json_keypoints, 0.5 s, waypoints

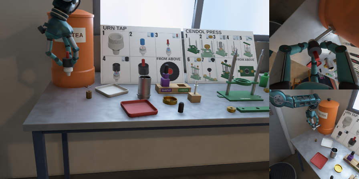R 583 21 144, 13 -18 -98, 56 -80 22, 40, tips 0 -29 151, 25 14 152, -24 14 152. Base. Camera -236 -262 334, 94 2 -34, 4 -100 5
{"arm": {"points": [567.6, 42.2, 261.2, 565.9, 44.9, 137.5, 599.5, -3.6, 150.7], "thumb": [0.0, -29.0, 151.3], "index": [24.6, 14.2, 152.1], "middle": [-24.4, 14.1, 151.9]}, "base": [0.0, 0.0, 0.000]}

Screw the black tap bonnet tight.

{"arm": {"points": [557.9, 12.9, 261.2, 550.9, 11.0, 136.6, 615.9, 26.6, 151.5], "thumb": [0.0, -32.6, 152.3], "index": [28.0, 16.5, 152.2], "middle": [-28.1, 16.5, 152.0]}, "base": [0.1, 0.0, 0.000]}
